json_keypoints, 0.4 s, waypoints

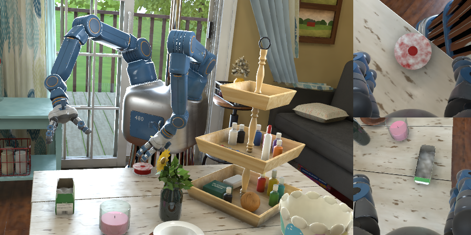R 633 -61 237, 36 64 -68, 77 -62 -16, 115, tips 0 -72 116, 15 70 117, -15 70 117. L 293 105 110, -3 -57 -82, -100 4 0, 111, tips 0 68 116, 15 -66 118, -15 -66 118. Camera 1745 958 743, -86 -44 -27, -48 88 8
{"right": {"points": [589.1, -137.3, 318.7, 580.8, -19.7, 247.8, 684.6, -102.6, 225.9], "thumb": [0.0, -71.7, 115.7], "index": [15.3, 70.5, 117.4], "middle": [-15.3, 70.5, 117.4]}, "left": {"points": [295.7, 173.4, 208.1, 226.9, 107.4, 109.9, 358.2, 101.8, 109.7], "thumb": [0.0, 67.6, 116.1], "index": [15.2, -66.3, 117.7], "middle": [-15.2, -66.4, 117.7]}}

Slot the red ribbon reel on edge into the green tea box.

{"right": {"points": [589.2, -137.9, 309.0, 580.7, -19.7, 239.1, 684.4, -102.4, 216.2], "thumb": [0.0, -71.6, 115.8]}, "left": {"points": [295.0, 173.5, 198.8, 226.2, 107.6, 100.6, 357.6, 102.0, 100.4], "thumb": [0.0, 67.7, 116.4], "index": [15.2, -66.7, 117.6], "middle": [-15.2, -66.7, 117.6]}}
